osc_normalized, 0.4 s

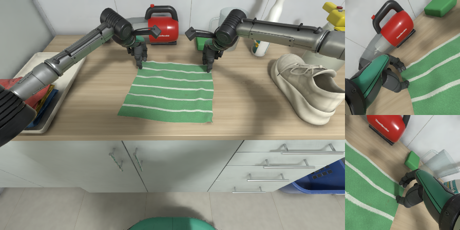R 676 -136 896, 1 -1 -100, 100 1 1, 32, tips 15 23 124, 24 70 125, 6 70 125, -10 40 66, -21 39 60. L 695 124 897, 2 -1 -100, -100 9 -2, 32, tips 15 -23 124, 24 -70 125, 6 -71 125, -10 -41 66, -21 -39 59. Base. Head 0 46. Camera 131 0 1293, 60 0 -80, 0 -100 0

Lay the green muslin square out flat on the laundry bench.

[-0.003, 0.000, -0.010, 0.000, 0.000, 0.000, 0.32, 0.000, 0.000, 0.000, 0.000, 0.000, 0.000, 0.000, 0.000, 0.000, 0.000, 0.000, 0.000, 0.000, 0.000, 0.000, 0.001, -0.003, -0.012, 0.000, 0.015, 0.000, 0.34, 0.000, 0.000, 0.000, 0.000, 0.000, 0.000, 0.000, 0.000, 0.000, 0.000, 0.000, 0.000, 0.000, 0.000, 0.000, 0.000, 0.000, 0.000, 0.000, 0.000]
